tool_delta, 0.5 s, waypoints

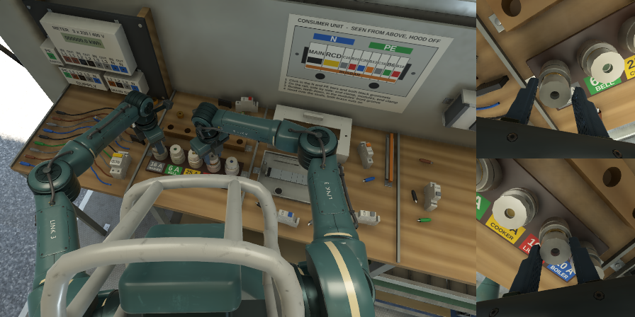R -90 865 518, 1 100 1, 76 -1 65, 35. L -277 869 567, 0 100 0, 56 0 -83, 44. Base. Camera 943, -1 86 51, 100 1 0

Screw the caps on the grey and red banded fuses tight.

R501499500500500498465 L501500499500500377500 B500500500
